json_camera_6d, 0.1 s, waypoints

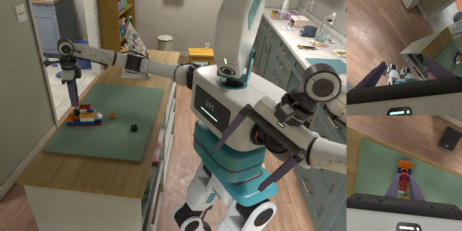R -453 -64 1265, -4 85 53, -11 -53 84, 29. L 162 119 663, -47 71 53, -72 -65 24, 128. Base. Camera 770, 4 -84 -53
{"right": {"position": [-0.453, -0.064, 1.265], "rotation": [-0.993, 0.027, -0.114, -0.111, -0.533, 0.839], "gripper": 0.029}, "left": {"position": [0.162, 0.119, 0.663], "rotation": [-0.519, 0.265, -0.812, -0.717, -0.653, 0.245], "gripper": 0.128}, "base": [0.000, 0.000, 0.000]}

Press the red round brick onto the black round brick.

{"right": {"position": [-0.452, -0.054, 1.272], "rotation": [-0.991, 0.039, -0.125, -0.127, -0.533, 0.837], "gripper": 0.020}, "left": {"position": [0.162, 0.119, 0.663], "rotation": [-0.532, 0.259, -0.806, -0.710, -0.655, 0.259], "gripper": 0.128}, "base": [-0.001, 0.000, 0.000]}
